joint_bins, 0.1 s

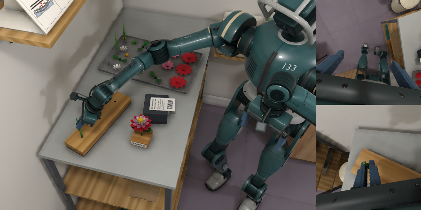R joints 72 38 -70 46 48 -63 -130, 687 -465 129, 45 -34 -83, -60 -80 0, 7. L joints 112 38 -77 104 -66 110 -108, 390 147 400, 0 0 -100, 0 -100 0, 110. Torso joints 423. Base. Camera 997 346 1197, -44 -47 -76, -73 68 0

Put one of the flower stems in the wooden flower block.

128 128 128 127 128 129 128 0 128 128 128 128 128 128 128 255 128 128 128 128
